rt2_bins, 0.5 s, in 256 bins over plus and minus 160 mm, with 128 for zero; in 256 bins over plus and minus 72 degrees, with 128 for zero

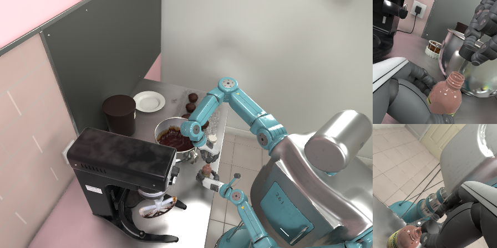R 239 -371 153, 0 0 -100, -76 65 0, 11, tips 15 29 124, 15 66 125, 6 45 63. L 240 -361 56, -33 -84 -42, -93 37 -1, 40, tips 16 -19 124, 21 -74 125, 4 -74 125. Camera 715 150 1076, -37 -60 -71, -89 46 8

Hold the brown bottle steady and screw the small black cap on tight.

0 126 130 119 128 128 128 255 128 128 128 128 128 128 128 128 128 128 128 128 128 128 128 186 128 128 128 128 128 128 128 128 128
